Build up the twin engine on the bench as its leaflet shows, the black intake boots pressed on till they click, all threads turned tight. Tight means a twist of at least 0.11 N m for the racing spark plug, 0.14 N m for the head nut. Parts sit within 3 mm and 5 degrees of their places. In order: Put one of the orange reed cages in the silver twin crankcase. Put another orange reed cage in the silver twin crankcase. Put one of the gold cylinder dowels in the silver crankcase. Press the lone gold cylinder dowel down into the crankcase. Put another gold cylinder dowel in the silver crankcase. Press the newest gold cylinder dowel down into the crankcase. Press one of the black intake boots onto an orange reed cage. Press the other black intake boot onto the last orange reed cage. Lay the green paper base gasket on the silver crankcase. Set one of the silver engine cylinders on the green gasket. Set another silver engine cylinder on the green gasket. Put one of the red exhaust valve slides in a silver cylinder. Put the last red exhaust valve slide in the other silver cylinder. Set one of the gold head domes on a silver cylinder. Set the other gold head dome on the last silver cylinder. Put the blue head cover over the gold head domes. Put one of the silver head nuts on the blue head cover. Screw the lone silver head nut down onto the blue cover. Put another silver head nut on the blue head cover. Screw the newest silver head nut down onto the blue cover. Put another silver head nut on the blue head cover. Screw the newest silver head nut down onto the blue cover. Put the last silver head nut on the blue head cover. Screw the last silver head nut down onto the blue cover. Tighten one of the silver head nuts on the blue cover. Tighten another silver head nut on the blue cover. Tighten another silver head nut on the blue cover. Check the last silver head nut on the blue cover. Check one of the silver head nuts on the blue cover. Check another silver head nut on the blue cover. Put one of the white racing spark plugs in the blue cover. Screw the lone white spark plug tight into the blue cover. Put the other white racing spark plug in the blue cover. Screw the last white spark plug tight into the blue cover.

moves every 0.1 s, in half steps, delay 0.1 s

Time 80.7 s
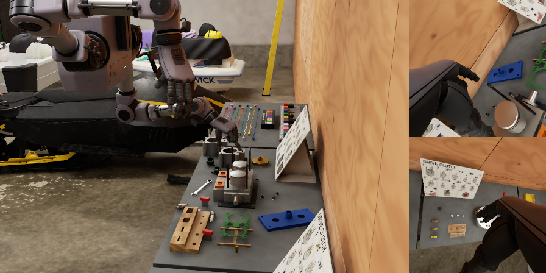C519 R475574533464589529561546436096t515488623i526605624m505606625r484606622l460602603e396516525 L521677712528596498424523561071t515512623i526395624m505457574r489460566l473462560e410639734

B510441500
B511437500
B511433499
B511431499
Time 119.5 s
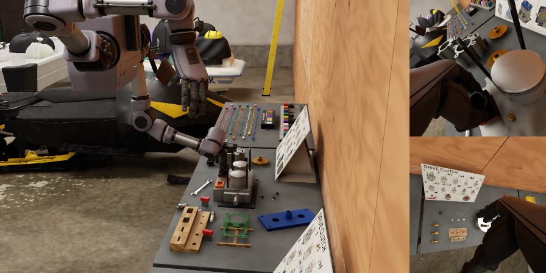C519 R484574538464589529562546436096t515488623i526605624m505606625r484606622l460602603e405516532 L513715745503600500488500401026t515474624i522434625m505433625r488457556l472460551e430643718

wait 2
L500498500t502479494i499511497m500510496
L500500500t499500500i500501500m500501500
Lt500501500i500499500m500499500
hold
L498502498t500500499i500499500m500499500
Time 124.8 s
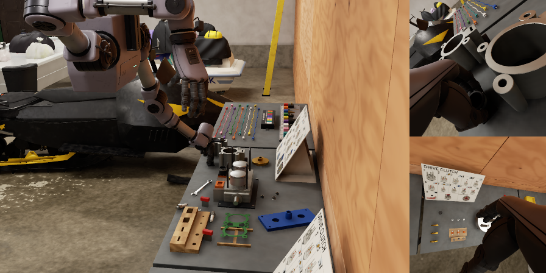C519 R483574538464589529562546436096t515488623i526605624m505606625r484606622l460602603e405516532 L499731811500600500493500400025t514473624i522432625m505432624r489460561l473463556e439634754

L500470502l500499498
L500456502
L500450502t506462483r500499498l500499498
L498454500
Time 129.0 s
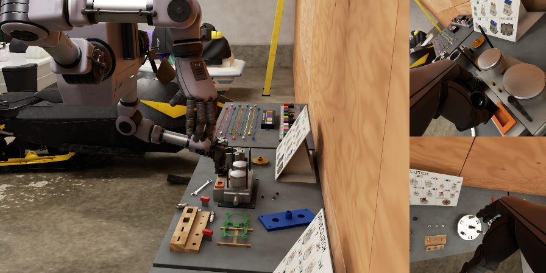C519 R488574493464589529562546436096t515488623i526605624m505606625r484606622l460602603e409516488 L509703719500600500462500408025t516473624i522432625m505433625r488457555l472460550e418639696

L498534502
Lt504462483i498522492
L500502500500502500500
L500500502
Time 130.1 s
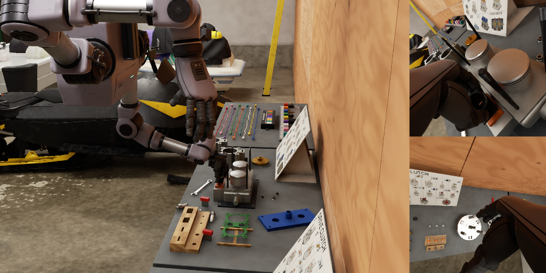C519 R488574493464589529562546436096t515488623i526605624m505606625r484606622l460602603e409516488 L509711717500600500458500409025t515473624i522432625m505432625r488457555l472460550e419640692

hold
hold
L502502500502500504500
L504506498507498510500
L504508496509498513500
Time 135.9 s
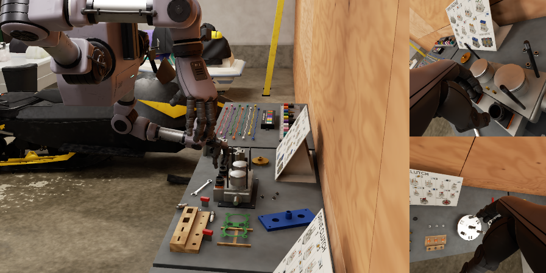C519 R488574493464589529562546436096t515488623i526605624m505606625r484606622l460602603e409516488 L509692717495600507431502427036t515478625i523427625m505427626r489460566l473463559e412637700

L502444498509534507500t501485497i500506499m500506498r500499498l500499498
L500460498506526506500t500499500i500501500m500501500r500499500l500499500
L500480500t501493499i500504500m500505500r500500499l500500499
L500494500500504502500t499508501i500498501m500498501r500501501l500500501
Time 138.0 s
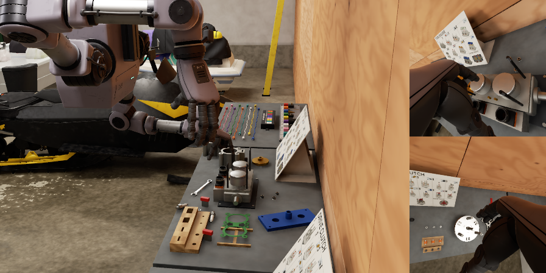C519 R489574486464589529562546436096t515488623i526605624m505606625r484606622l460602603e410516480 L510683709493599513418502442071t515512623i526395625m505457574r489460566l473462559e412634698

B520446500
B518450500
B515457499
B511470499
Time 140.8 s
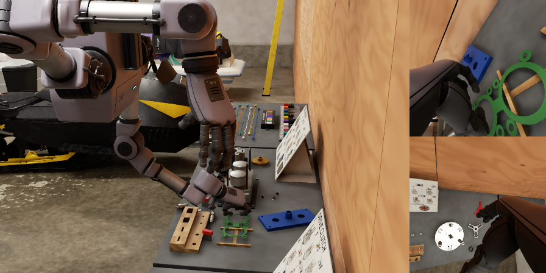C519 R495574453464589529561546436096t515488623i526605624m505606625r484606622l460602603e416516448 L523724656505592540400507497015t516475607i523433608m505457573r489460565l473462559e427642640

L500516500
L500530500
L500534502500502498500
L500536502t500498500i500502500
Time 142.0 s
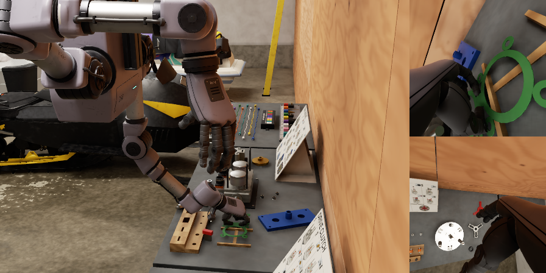C519 R495574453464589529561546436096t515488623i526605624m505606625r484606622l460602603e416516448 L523735656506592540400508497010t515473608i522439610m505457574r489460566l473462559e434643642

Lt501497499i500503498m500500497r500500497l500500497
Li500502499
Li500503500m500500497r500500497
Lm500500497r500500497l500500498
L500496500i500503499m500500497
L500476500t501496499i500504498m500500497r500499498l500499498
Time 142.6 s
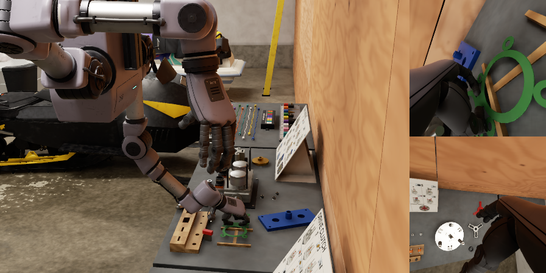C519 R495574453464589529561546436096t515488623i526605624m505606625r484606622l460602603e416516448 L523735656506592540400508497009t515472608i522439610m505457570r489460562l473462556e433643642

L500450500t500497499i500503498r500499498
L500426500t500496499i500504499l500499499
L500408498t500495499
L500388500504500500500i500505498m500499498r500499499l500499499
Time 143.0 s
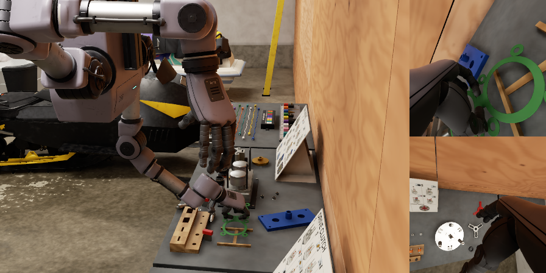C519 R495574453464589529561546436096t515488623i526605624m505606625r484606622l460602603e416516448 L523726656506592539400508497009t515472608i522439610m505457567r488459559l473461554e427642641

L500376500t501494498i500506497r500499498l500499498
L500374500504500500500t501493497m500499497
L500370500504500500500i499507496r500499498l500499498
L500388500t501492497m500500498
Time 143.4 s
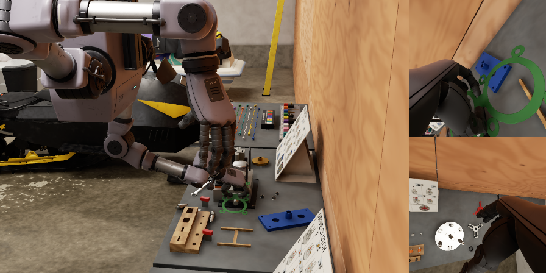C519 R495574453464589529561546436096t515488623i526605624m505606625r484606622l460602603e416516448 L523700656507591541400509498009t515472609i522439610m505455565r488458558l472460553e417640639

L500412500504500500500
L500448500r500500499l500500499
hold
Lt501493498
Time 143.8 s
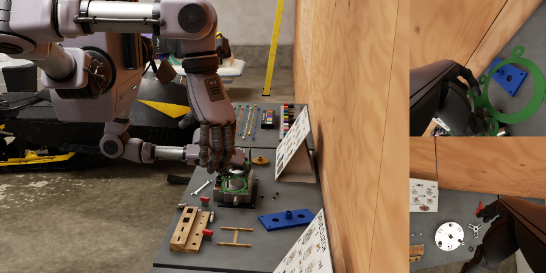C519 R495574453464589529561546436096t515488623i526605624m505606625r484606622l460602603e416516448 L523682656507590543400509498009t515472609i522439610m505455563r488457556l472460551e415640637

Lt501496499i500505498
Li500504498m500500501r500500502l500501501 B500501500
Lm500500502r500501502l500501502 B499509500
Lm500500503r500501503 B498522500
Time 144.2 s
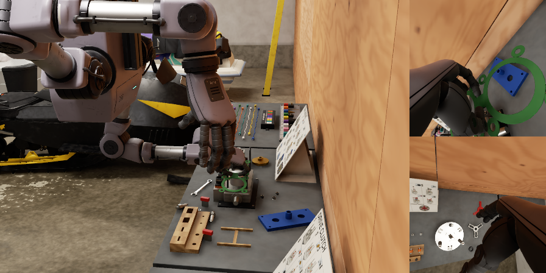C519 R495574453464589529561546436096t515488623i526605624m505606625r484606622l460602603e416516448 L523682656507590543400509498009t515472609i522440610m505456563r488457556l472460551e415640637

Ll500501502 B497537500
B496549500
B495557500
B495560499
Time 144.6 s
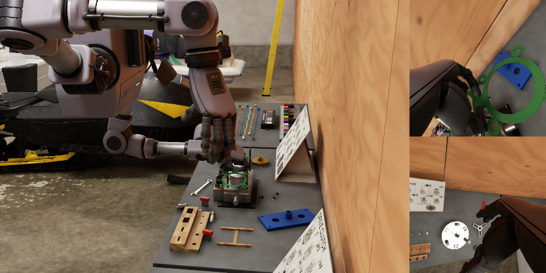C519 R496574467464589529561546436096t515488623i526605624m505606625r484606622l460602603e417516462 L524682669507590543400509498009t515472609i522439610m505456566r488458559l473461553e416640651

B496557499
B496548500
B497537500
B498523500
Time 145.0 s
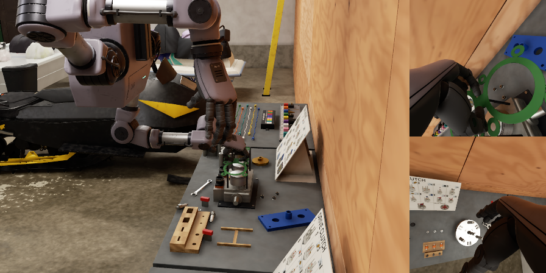C519 R498574491465589529561546436096t515488623i526605624m505606625r484606622l460602603e419516486 L526682694507590543400509498009t515472609i522439610m505456566r488458559l473461554e418640675

hold
hold
hold
hold
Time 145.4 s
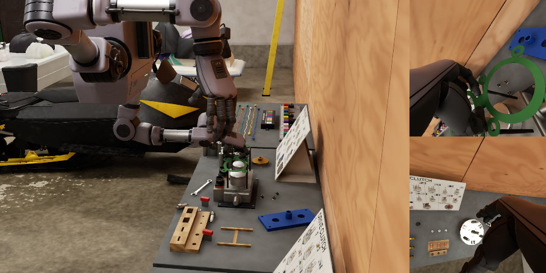C519 R498574497464589529561546436096t515488623i526605624m505606625r484606622l460602603e419516492 L526682699507590543400509498009t515472609i522439610m505456566r488458559l473461554e418640681

hold
hold
L504504520
L507508544502500500500
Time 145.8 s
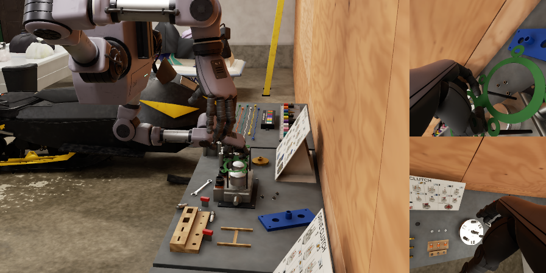C519 R498574497464589529561546436096t515488623i526605624m505606625r484606622l460602603e419516492 L526682699507590543400509498009t515472609i522439610m505456566r488458559l473461554e418640681

L511512571
L515516585502502500500
L517518595504502500500
L517516589t500495498
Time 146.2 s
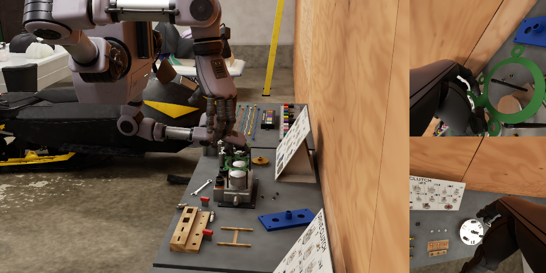C519 R498574497465589529561546436096t515488623i526605624m505606625r484606622l460602603e419516492 L529684713507590544400509499009t515472609i522439610m505456566r488458559l473461554e421638698

L514512573504500500500i500504498
L508508554r500500499l500499499
L504506526t501496498i500503498
hold
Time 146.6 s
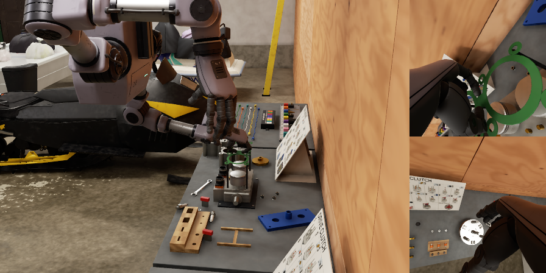C519 R498574497465589529561546436096t515488623i526605624m505606625r484606622l460602603e419516492 L532687730508588546400509499009t515472609i522439610m505456566r488458559l473461553e424632715

Lr500500501l500500501
hold
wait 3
L500500498
L500500496
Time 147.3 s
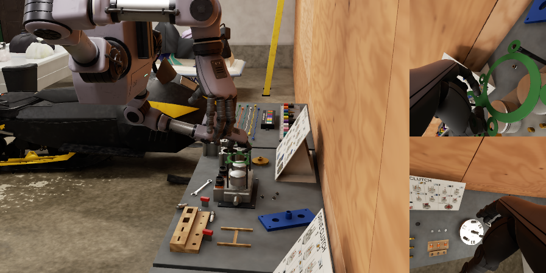C519 R498574497464589529561546436096t515488623i526605624m505606625r484606622l460602603e419516492 L532687730508588546400509499009t515472608i522439610m505456566r488458559l472461554e424633715

hold
L500500500
hold
hold
L500502502494502498500
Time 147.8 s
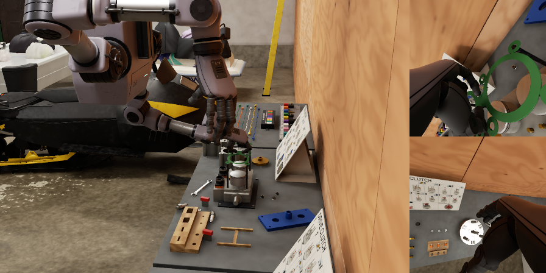C519 R498574497464589529561546436096t515488623i526605624m505606625r484606622l460602603e419516492 L532688729508588546400509499009t515472608i522439610m505456566r488458559l472461554e424633715

L500502502488502499500
L500502502486502499500
L500504502488502499500
L500508502
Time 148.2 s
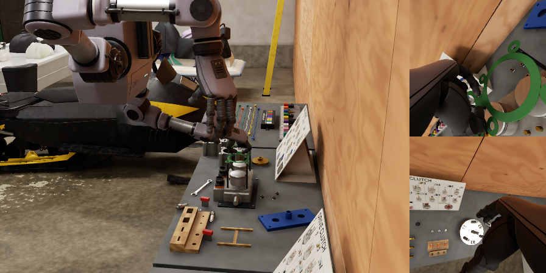C519 R498574497464589529561546436096t515488623i526605624m505606625r484606622l460602603e419516492 L532688729509592539400510500009t515472608i522439610m505456566r488458559l472461554e424631718

L500512502498500500500
L500520500498500500500
L500524500
L500530500
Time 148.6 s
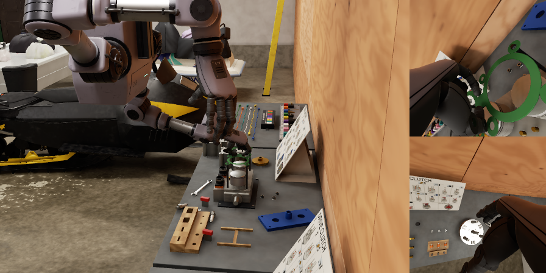C519 R498574497464589529561546436096t515488623i526605624m505606625r484606622l460602603e419516492 L532692730509593537400510500009t515472608i522439610m505456566r488458559l472461554e424631719

L502530498
L500520500
L500508500
hold
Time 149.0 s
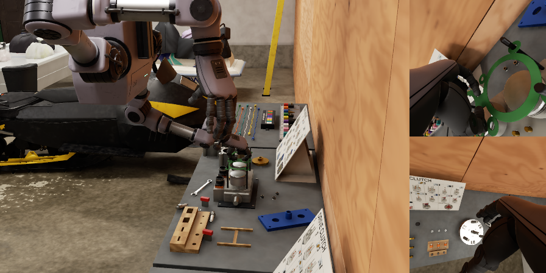C519 R498574497464589529561546436096t515488623i526605624m505606625r484606622l460602603e419516492 L532697730509593537400510500009t515472608i522439610m505456566r488458559l472461554e425632716

hold
hold
L500520500
L500540500
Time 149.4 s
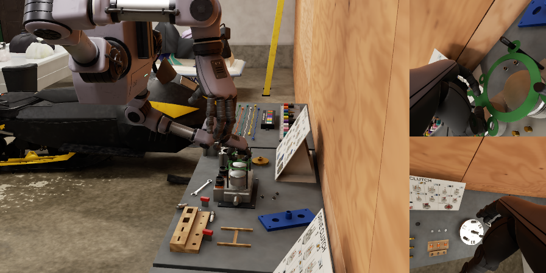C519 R498574497464589529561546436096t515488623i526605624m505606625r484606622l460602603e419516492 L532697730509593537400510500009t515472608i522439610m505456566r488458559l472461554e425633715

L500546498
L500540500
L500532502
L500528502
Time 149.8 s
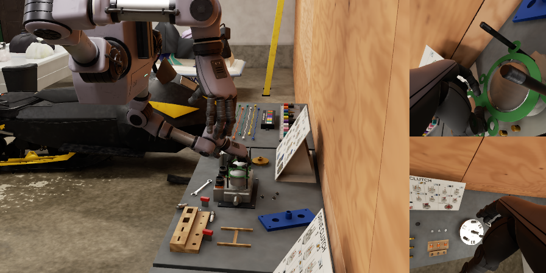C519 R498574497464589529561546436096t515488623i526605624m505606625r484606622l460602603e419516492 L532706729509593537400510500009t515472608i522439610m505456566r488458559l472461554e428635711

L500532500
L500538498t500497499i500503499
L500534498t500499500i500501500
L498524500t500501500i500499500
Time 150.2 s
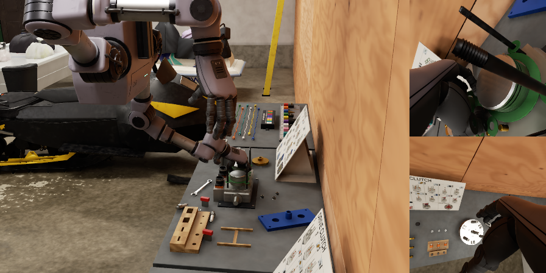C519 R498574497464589529561546436096t515488623i526605624m505606625r484606622l460602603e419516492 L532714729509593537400510500009t515472608i522439610m505456566r488458559l472461554e430637708

L500510500
L500504500t500502500i500498500
Lt500502500i500498500
Lt500504500i500496500
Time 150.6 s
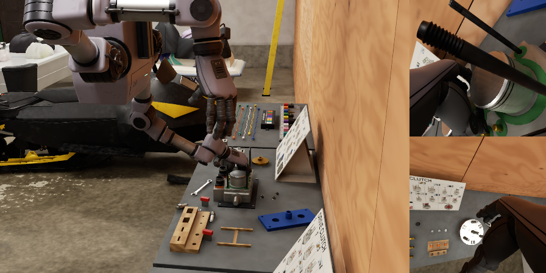C519 R498574497464589529561546436096t515488623i526605624m505606625r484606622l460602603e419516492 L532715729510592537401510500011t515473608i522438610m505456566r488458559l472461554e431637707

Li500494500m500501502r500500502l500501502
Lt500502500m500501505r500501505l500501503
L498500502t501500500m500500506r500501506l500501504
L498484502m500500505r500501507l500501503
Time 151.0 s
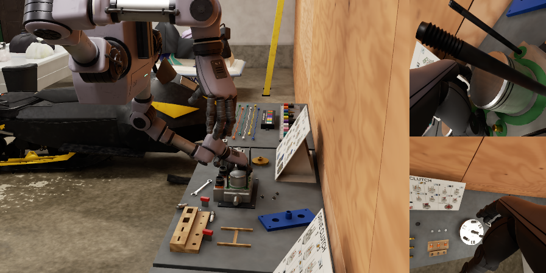C519 R498574497464589529561546436096t515488623i526605624m505606625r484606622l460602603e419516492 L532715729510592537401510500017t515476608i523432610m505456571r489459563l473462557e431637707

L496464502m500500503r500500505l500501502
L484458505494498502500m500500502r500500502l500500502
L466468507486498505500r500500499l500500501
L450482508479498508500
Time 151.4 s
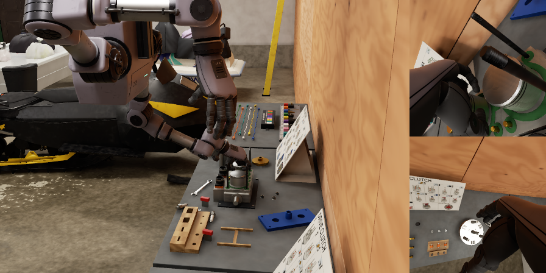C519 R498574497464589529561546436096t515488623i526605624m505606625r484606622l460602603e419516492 L530709730508594534400509499017t516476608i523432610m505456574r489460567l473462559e428635711

L442492508475496510500
L445498510477496510500
L452500508479496510500
L472500504
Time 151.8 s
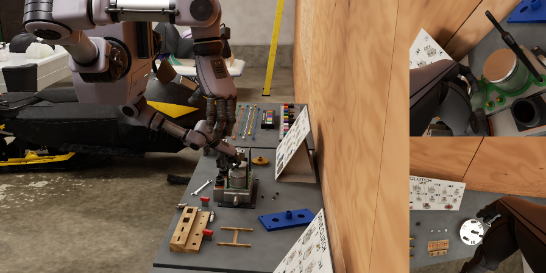C519 R498574497464589529561546436096t515488623i526605624m505606625r484606622l460602603e419516492 L518707731501598518400502496017t516476608i523432610m505456574r489460566l473462559e420628721

hold
L500500500498500500500
L500500500
hold
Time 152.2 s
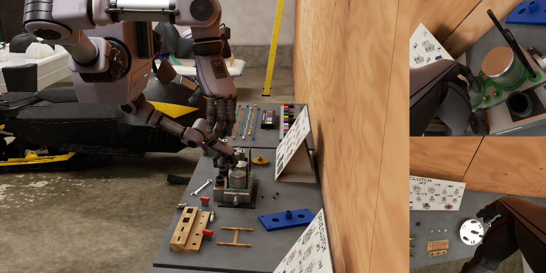C519 R498574497464589529561546436096t515488623i526605624m505606625r484606622l460602603e419516492 L515707731500599514400500495017t516476608i523432610m505456574r489460566l473462559e418625724

hold
L500476500t500501500i500498499
L500448502t500505500i501495499
L500418504t500509501i501492500
